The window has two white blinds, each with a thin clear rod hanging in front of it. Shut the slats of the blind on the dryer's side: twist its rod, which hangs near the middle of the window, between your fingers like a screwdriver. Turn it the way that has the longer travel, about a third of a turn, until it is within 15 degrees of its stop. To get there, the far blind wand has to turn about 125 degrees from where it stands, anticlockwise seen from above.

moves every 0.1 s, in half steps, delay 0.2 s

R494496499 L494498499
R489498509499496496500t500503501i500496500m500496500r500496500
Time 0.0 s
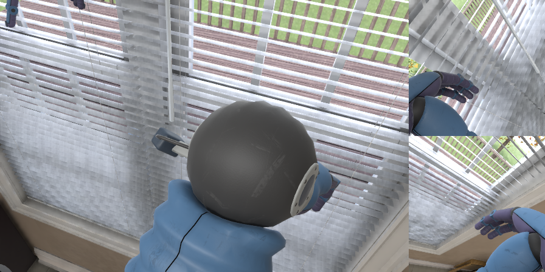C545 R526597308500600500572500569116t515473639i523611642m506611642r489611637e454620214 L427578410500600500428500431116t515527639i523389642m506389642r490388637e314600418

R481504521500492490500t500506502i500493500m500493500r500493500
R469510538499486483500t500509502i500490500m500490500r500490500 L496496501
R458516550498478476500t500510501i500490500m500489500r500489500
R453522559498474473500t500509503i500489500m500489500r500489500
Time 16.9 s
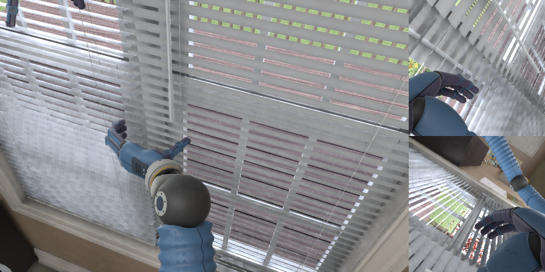C545 R479631379513527595401500513116t515473639i523611642m506611642r489612637e501678226 L427578410500600500428500431116t515527639i523389642m506389642r490388637e314600418

hold
hold
hold
hold
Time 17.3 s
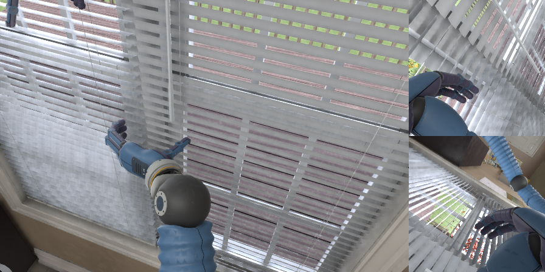C545 R479631379513527595401500513116t515473639i523611642m506611642r489612637e501678226 L427578410500600500428500431116t515527639i523389642m506389642r490388637e314600418

done
